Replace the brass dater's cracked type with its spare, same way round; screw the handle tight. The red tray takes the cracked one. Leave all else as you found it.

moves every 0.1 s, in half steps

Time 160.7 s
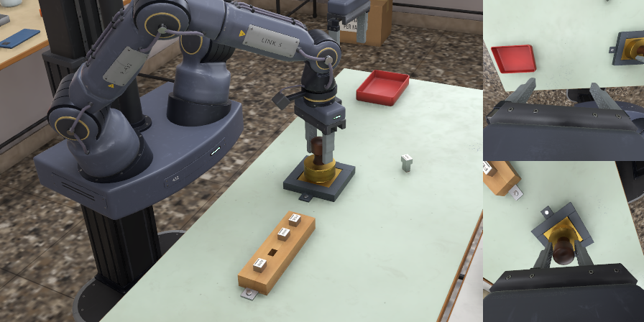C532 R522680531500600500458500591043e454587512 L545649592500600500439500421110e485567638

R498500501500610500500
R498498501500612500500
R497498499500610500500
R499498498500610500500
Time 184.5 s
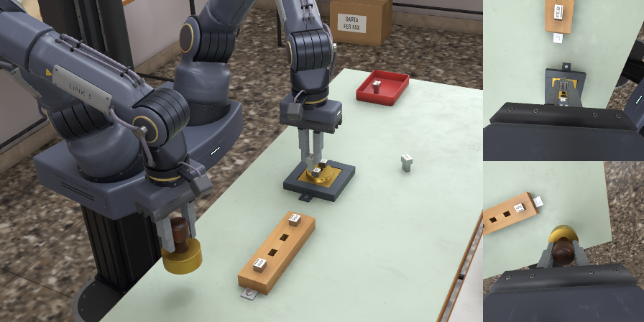C532 R457668453500600500430500429035e391581487 L518674521500600500412500548015e506580588

L528502570
L519502550
L511502531502498499500
L508504519
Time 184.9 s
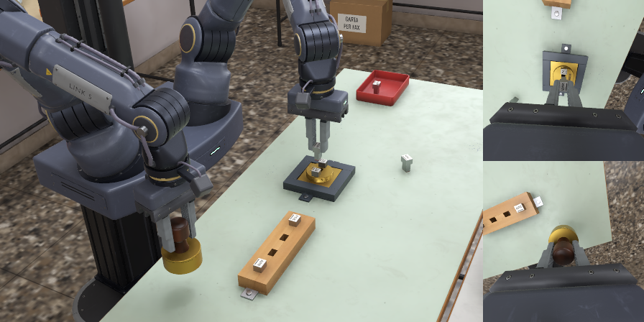C532 R457668453500600500430500429035e391581487 L521675530500600500412500547015e507577597

L505510511
L503514508
L501516504
L499514503
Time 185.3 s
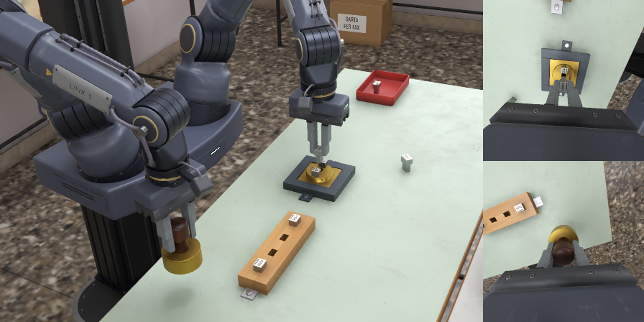C532 R457668453500600500430500429035e392581487 L522678531500600501412500547015e507578597

hold
hold
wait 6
L499502503
L498506501
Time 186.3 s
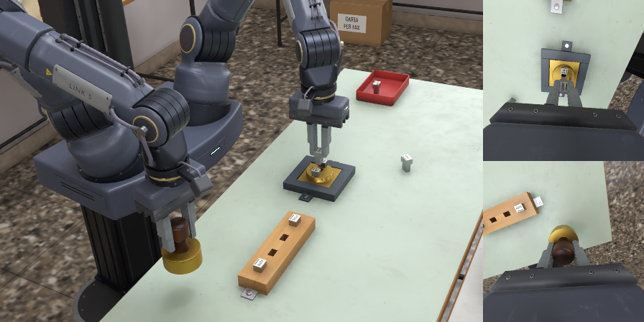C532 R457668453500600500430500429035e391581487 L522679531500600500412500547015e508578596

L498510501
L499510503
L499512503
L499512503
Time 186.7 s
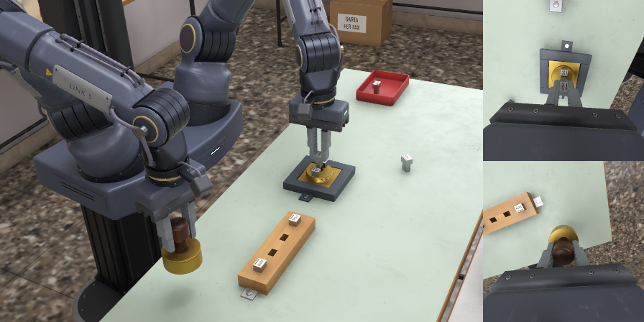C532 R457668453500600500430500429035e391581487 L522681531500600501412500547015e508579595

L499510503
L499510503500502500500
L498510501
L498512501
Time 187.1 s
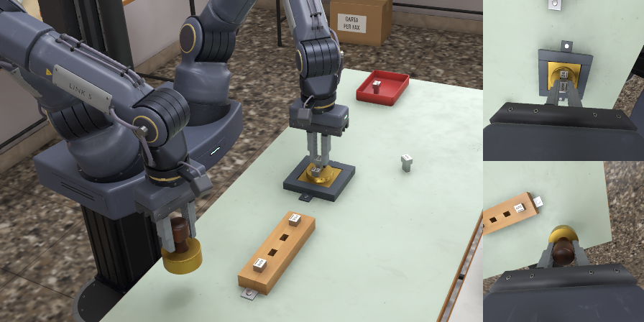C532 R457668453500600500430500429035e391581487 L522684531500600501412500548015e509580594

L499512503
L499512503
L499510503
L499510503
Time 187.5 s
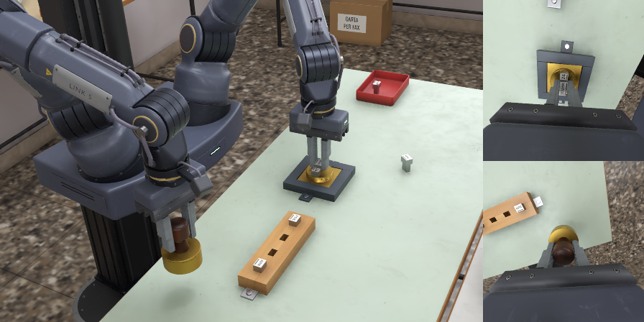C532 R457668453500600500430500429035e391581487 L522686531500600501412500548015e509581593

L499510503
L498508501
L498504501
hold
hold
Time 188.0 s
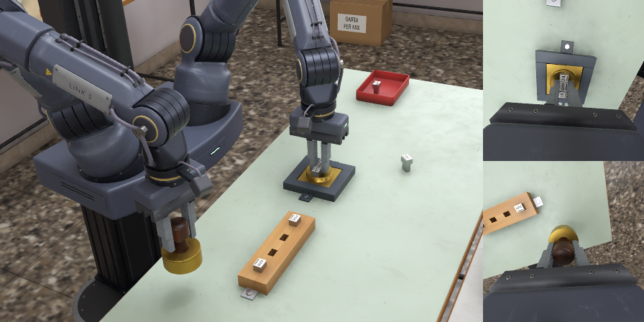C532 R457668453500600500430500429035e391581487 L522688531500600501412500548015e510581592

L499500503498500501517
hold
hold
hold
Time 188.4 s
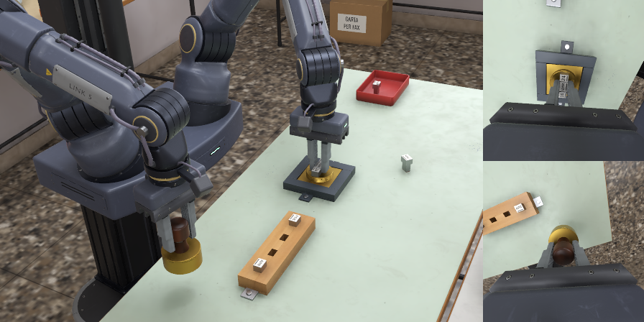C532 R457668453500600500430500429035e392581487 L522688531500600500412500548015e510581593

hold
hold
hold
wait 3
R509498513500496500500 L500486500
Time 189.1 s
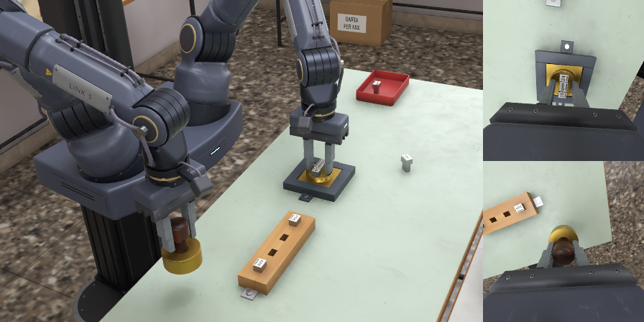C532 R457668453500600500430500429035e391581487 L522688531500600500412500548032e510581593

R521498527500492500500 L499472503
R539498548500484500500 L502452511
R554498567499476498500e523508487 L506440520
R563498580499472498500 L516444542
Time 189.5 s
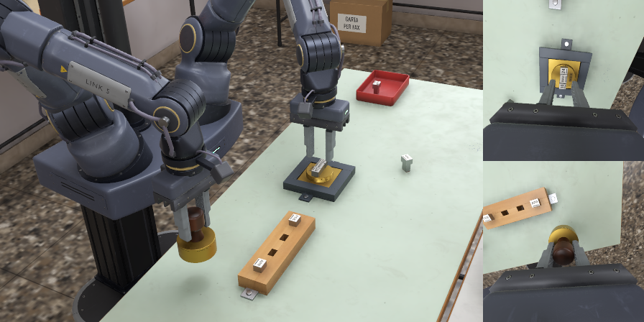C532 R464668462500600500438500422035e395581486 L522680533500600500412500548032e508578597

R570500588500470500500 L525454567
R572500589500468500500 L533466586
R573500588500468500500 L537474595
R570500588500470500500 L537480598
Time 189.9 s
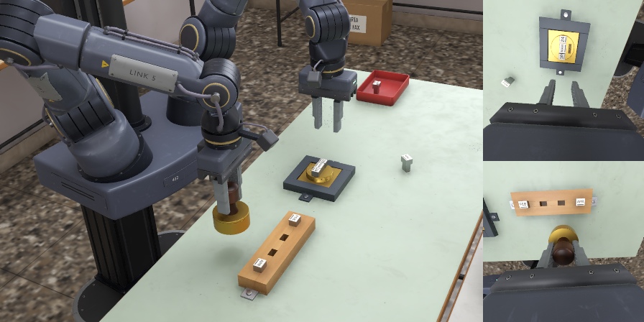C532 R479668480500600500457500410035e405584483 L529672549500600500412500548032e505573612

R573500588500470500500 L537480598
R572500589500468500500 L537478598
R570500588502468499500 L535478597
R570500588501468497500 L537480598
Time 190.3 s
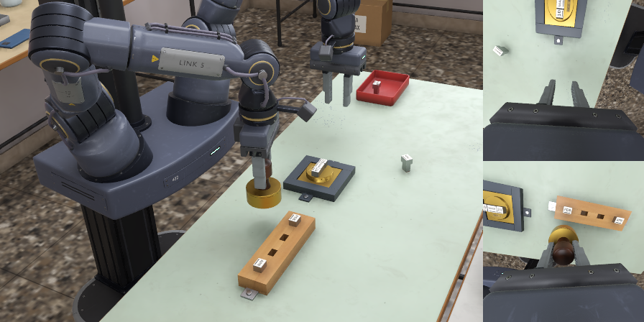C532 R494669498500600500478500402035e421588482 L536668569500600499412500548032e499570626

R571500585499468498500 L535480597
R571500585500470500500 L534480590
R569500586500470500500 L530482581
R567500583502470499500 L523486559
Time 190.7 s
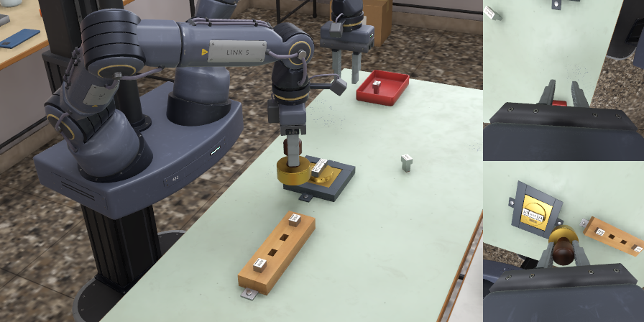C532 R509669516499600500500500400035e439593486 L544664588500600499412500548032e492569635

R563500576502472499500e577532533 L513492537
R549502559502478499500e559528528 L504494517502500499500
R533502543499486498500e542520523
R519502526499490498500 L497498499
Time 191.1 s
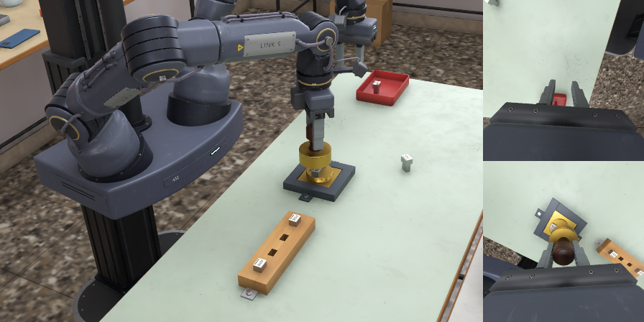C532 R520670529500600500517500401035e452598492 L546663593500600500412500548032e491568636

R511504517
R506508508502496499500
R501512504
R498514501
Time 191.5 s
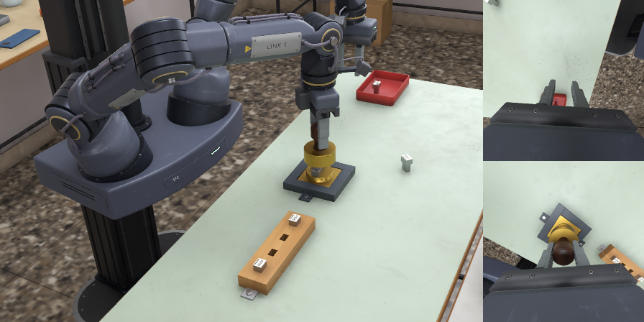C532 R522672531500600500520500402035e455600493 L546663593500600500412500548032e491568636

R497512499
R497508499
R497502499
hold
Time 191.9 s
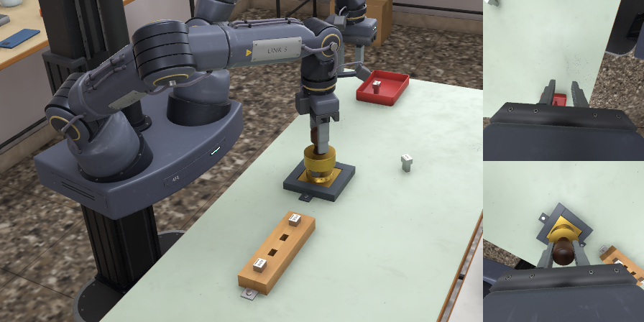C532 R522674531500600500520500402035e455601493 L546663593500600500412500548032e491568636

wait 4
R496498498 L497498499
hold
hold
L497498499
hold
hold
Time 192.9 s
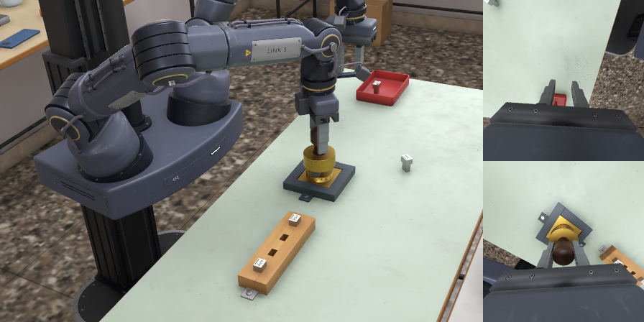C532 R522674531500600500520500402035e455601493 L546663593500600500412500548032e491568636

L497498499
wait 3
R497504499
R499508498
R499510498
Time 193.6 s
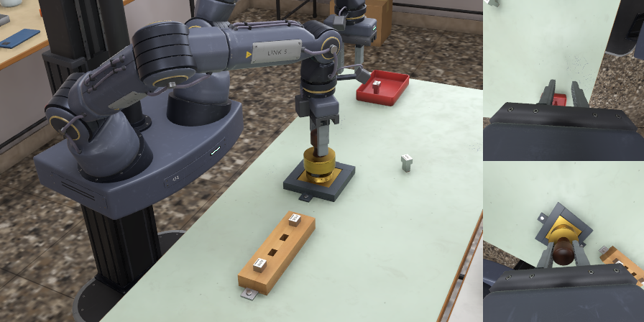C532 R522676531500600500520500402035e455601493 L546663593500600500412500548032e491568636

R498508501
R498510501
R498510501
R497510499
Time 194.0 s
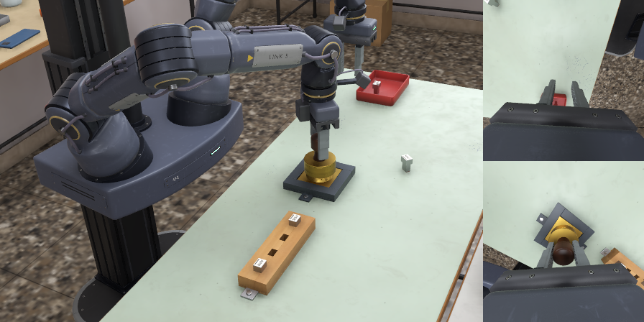C532 R522678531500600500520500402035e456602493 L546663593500600500412500548032e491568636

R497508499
R497508499
R497506499
hold
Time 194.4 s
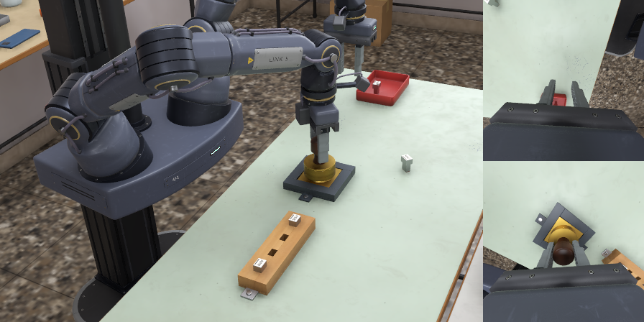C532 R522680531500600500520500402035e456603492 L546663593500600500412500548032e491568636

hold
R497500499500544500500
R497500499500590500500
R497500499500612500500
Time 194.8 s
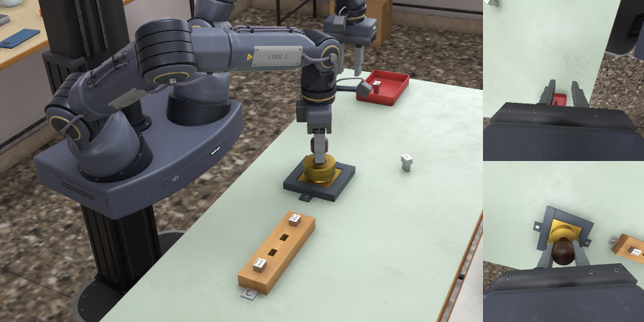C532 R522680531500600500480500402035e456601494 L546663593500600500412500548032e491568636

R497500499500612500500
R497500499500610500500
R497500499500610500500
R497500499500610500500e499484517
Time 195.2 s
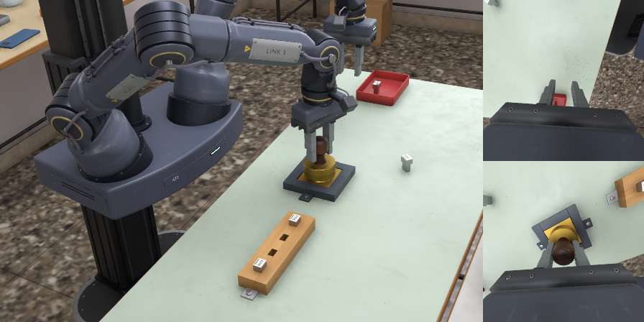C532 R522680531500600500416500446035e455595499 L546663593500600500412500548032e491568636

R497500499500610500500
R497500499500612500500
R497500499500614500500
R497500499500612500500
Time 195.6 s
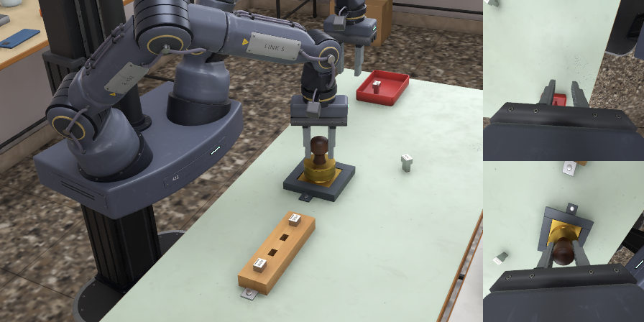C532 R522680531500600500403500523035e455591504 L546663593500600500412500548032e491568636

R497500499500610500500
R497500499500612500500
R497500499500612500500
R497500499500610500500
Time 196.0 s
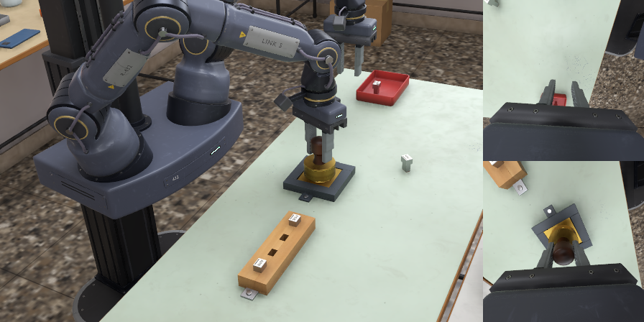C532 R522680531500600500449500586035e454588510 L546663593500600500412500548032e491568636

R497500499500612500500
R497500499500612500500
R497500499500612500500
R498500501500610500500
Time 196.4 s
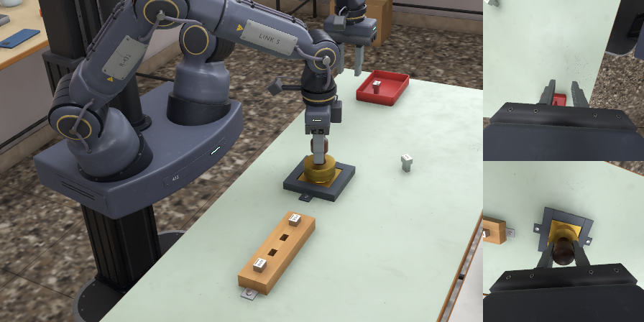C532 R522680531500600500527500596035e454584517 L546663593500600500412500548032e491568636

R498500501500610500500
R498500501500610500500e503494529
R498500501500612500500
R498500501500610500500
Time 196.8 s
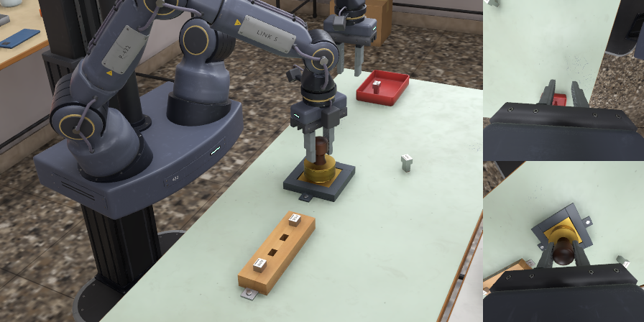C532 R522680531500600500588500548035e454582523 L546663593500600500412500548032e491568636

R498500501500612500500
R497500499500610500500
R497500499500610500500
R497500499500612500500
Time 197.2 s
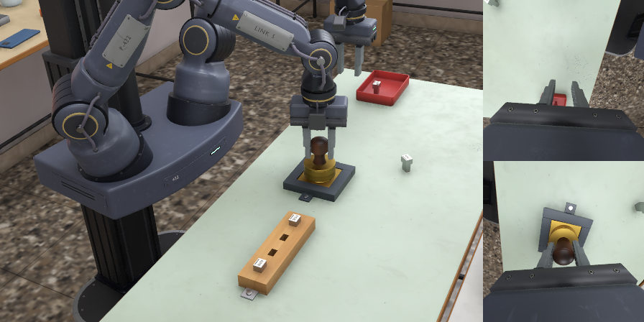C532 R522680531500600500596500470035e454581531 L546663593500600500412500548032e491568636

R497500499500612500500
R497500499500610500500
R497500499500612500500
R497500499500610500500
